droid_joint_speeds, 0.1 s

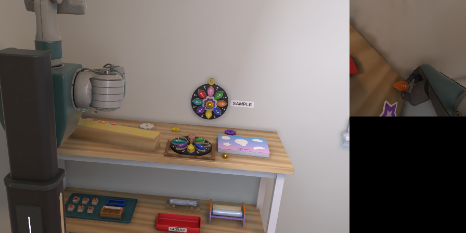R joints 83 -8 -97 47 -78 41 131, 640 249 37, 31 0 -95, -1 100 0, 11, tips 15 28 124, 15 65 126, 7 43 67, -10 41 60, -22 40 54. Torso joints 629. Base. Camera -943 -445 639, 94 7 -34, 9 -99 5

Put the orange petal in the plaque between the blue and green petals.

[0.00, 0.16, -0.01, 0.47, -0.82, -0.17, 1.34, 1.00, 0.000, 0.000, 0.000, 0.000, 0.000, 0.000, 0.000, 0.010, -0.009, 0.000, 0.000, 0.000, 0.000, 0.000, 0.000, -0.003, 0.000, 0.000, 0.00]
